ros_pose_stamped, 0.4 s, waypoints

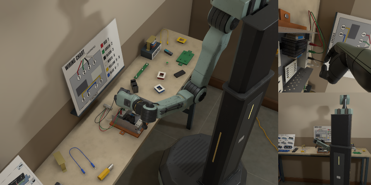R 299 391 122, 59 -67 -45, 77 63 7, 4, tips 23 39 128, 24 73 130, 8 52 90, -14 48 80. Base. Camera -658 1197 1472, 50 -47 -73, -68 -74 0
pose: {position: {x: 0.2989, y: 0.3910, z: 0.1216}, orientation: {x: 0.380, y: 0.761, z: -0.200, w: 0.487}}
gripper: {position: 0.0043}
thumb: {thumb_x: 0.0225, thumb_y: 0.0395, thumb_z: 0.1285}
index: {index_x: 0.0239, index_y: 0.0733, index_z: 0.1303}
middle: {middle_x: 0.0075, middle_y: 0.0524, middle_z: 0.0898}
ring: {ring_x: -0.0136, ring_y: 0.0482, ring_z: 0.0795}
base: {forward: 0.0000, left: 0.0000, turn_left: 0.000}

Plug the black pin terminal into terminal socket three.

pose: {position: {x: 0.3425, y: 0.3204, z: 0.1397}, orientation: {x: 0.430, y: 0.793, z: -0.199, w: 0.382}}
gripper: {position: 0.0037}
thumb: {thumb_x: 0.0229, thumb_y: 0.0388, thumb_z: 0.1282}
index: {index_x: 0.0239, index_y: 0.0722, index_z: 0.1303}
middle: {middle_x: 0.0074, middle_y: 0.0527, middle_z: 0.0893}
ring: {ring_x: -0.0136, ring_y: 0.0485, ring_z: 0.0796}
